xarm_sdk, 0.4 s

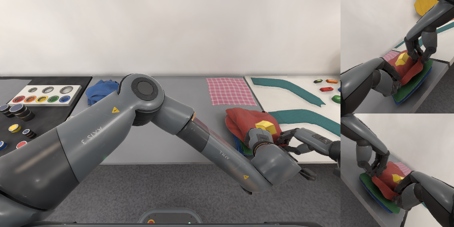R 371 -435 845, 17 18 -97, 94 28 22, 1, tips 18 41 122, 25 59 125, 6 58 125, -13 50 121. L 371 -329 845, 17 -17 -97, -93 29 -22, 0, tips 17 -46 121, 25 -58 125, 6 -56 124, -13 -52 121. Base. Head 0 50. Camera 127 1 1333, 64 0 -77, 0 -100 0
right.set_servo_cartesian([371.5, -435.4, 844.7, 167.4, -6.8, 108.1])
right.set_gripper_position(10)
right.move_thumb(18.1, 40.7, 122.4)
right.move_index(24.5, 58.6, 125.1)
right.move_middle(5.6, 58.0, 125.1)
right.move_ring(-12.8, 50.2, 121.4)
left.set_servo_cartesian([371.0, -328.8, 844.8, -167.3, -6.2, -108.7])
left.set_gripper_position(0)
left.move_thumb(17.5, -45.5, 120.5)
left.move_index(24.5, -58.4, 124.6)
left.move_middle(5.6, -56.0, 123.6)
left.move_ring(-13.0, -52.0, 121.1)
base.move(0.0, 0.0, 0.0)
head.move(0.0, 50.0)

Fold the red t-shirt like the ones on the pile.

right.set_servo_cartesian([366.8, -436.4, 838.8, 167.8, -7.0, 108.2])
right.set_gripper_position(0)
right.move_thumb(22.1, 70.8, 106.2)
right.move_index(22.6, 37.3, 115.6)
right.move_middle(5.6, 45.1, 118.9)
right.move_ring(-13.0, 50.9, 121.3)
left.set_servo_cartesian([367.6, -328.6, 841.7, -167.4, -6.1, -108.7])
left.move_thumb(21.7, -69.9, 107.4)
left.move_index(22.6, -38.7, 116.3)
left.move_middle(5.6, -48.1, 119.5)
left.move_ring(-13.2, -52.7, 121.1)
